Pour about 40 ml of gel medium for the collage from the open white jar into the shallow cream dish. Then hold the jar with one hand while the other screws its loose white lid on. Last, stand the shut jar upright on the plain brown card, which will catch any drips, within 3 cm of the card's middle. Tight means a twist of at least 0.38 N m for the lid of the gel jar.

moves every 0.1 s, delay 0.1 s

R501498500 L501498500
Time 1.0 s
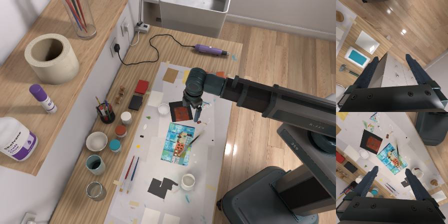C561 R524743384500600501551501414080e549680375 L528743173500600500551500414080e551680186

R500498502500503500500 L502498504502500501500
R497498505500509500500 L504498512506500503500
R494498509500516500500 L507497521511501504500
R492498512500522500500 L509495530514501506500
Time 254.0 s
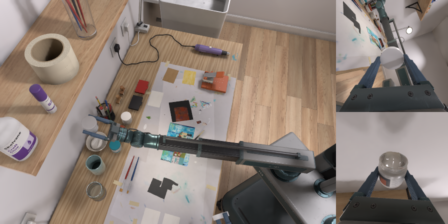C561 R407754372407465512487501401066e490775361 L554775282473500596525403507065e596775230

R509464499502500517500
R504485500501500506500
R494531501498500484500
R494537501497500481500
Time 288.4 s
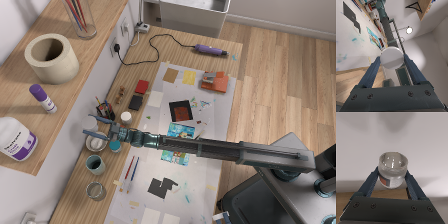C561 R407754372407465512487500401066e490775361 L554775282473500596525403507065e596775230

R498517500499500491500
hold
hold
R502498500500500500500
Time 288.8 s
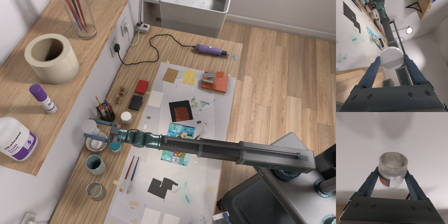C561 R406758372405472512487500401066e491775361 L554775282473500596525403507065e596775230

hold
hold
R506465499502500516500
R511445499503500526500
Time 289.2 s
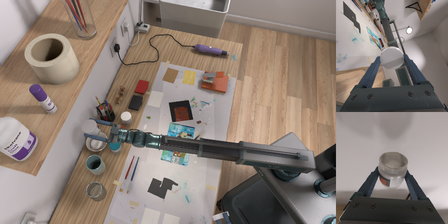C561 R407754372407466512487500401066e491775361 L554775282473500596525403507065e596775230

R504485500501500506500
R495531501498500483500
R500507500499500495500
R508465498502500516500
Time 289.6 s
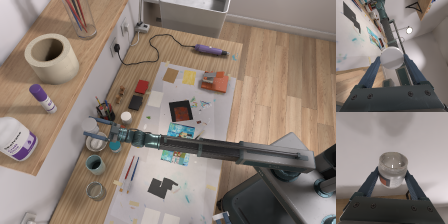C561 R407754372407464512487500401066e491775361 L554775282473500596525403507065e596775230

R503488499501500505500
R495530500498500484500
R500506500499500496500
R508465499502500516500
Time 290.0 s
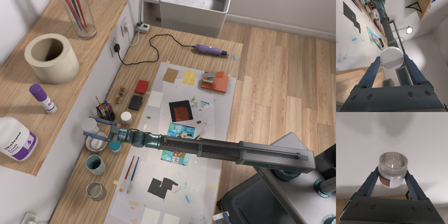C561 R407753372407464512487500401066e491775361 L554775282473500596525403507065e596775230

R503488500501500504500
R495531501498500484500
R500506500499500496500
R509465498502500516500
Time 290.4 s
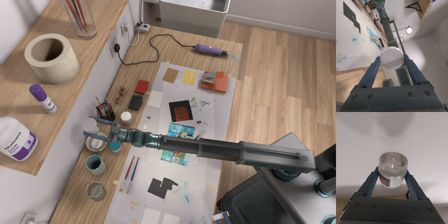C561 R407753372407464512487500401066e490775361 L554775282473500596525403507065e596775230

R503488499501500505500
R495530500498500484500
R500507500500500496500
R509465499502500516500
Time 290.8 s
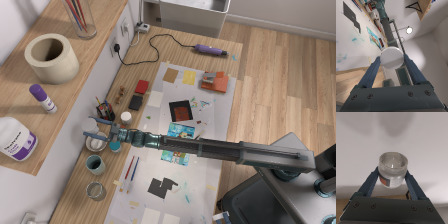C561 R407753372407464512487500401066e491775361 L554775282473500596525403507065e596775230

R503488500500500505500
R495530501498500484500
R500507500500500495500
R508465499502500516500
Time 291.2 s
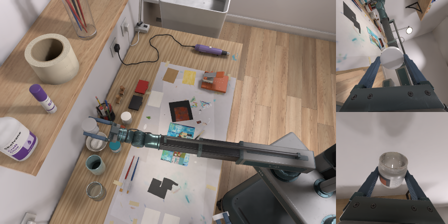C561 R407754372407465512487500401066e491775361 L554775282473500596525403507065e596775230

R503488499500500505500
R495530500498500484500
R500506500500500496500
R508465499502500516500
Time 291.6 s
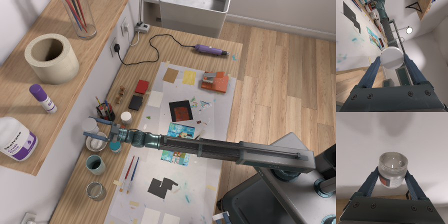C561 R407753372407464512487500401066e491775361 L554775282473500596525403507065e596775230

R503488500500500505500
R495530500498500484500
R500507500500500495500
R509465499502500516500
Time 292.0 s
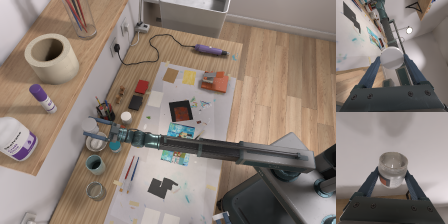C561 R407754372407465512487500401066e491775361 L554775282473500596525403507065e596775230

R503488500501500505500
R495530500498500484500
R500506500499500496500
R509465498502500516500
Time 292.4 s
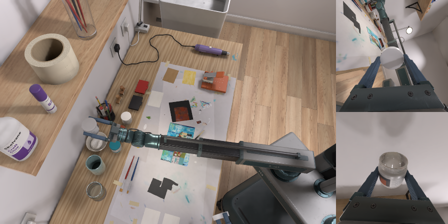C561 R407753372407464512487500401066e491775361 L554775282473500596525403507065e596775230

R503488499501500505500
R495530500498500484500
R500507500499500496500
R508465499502500516500
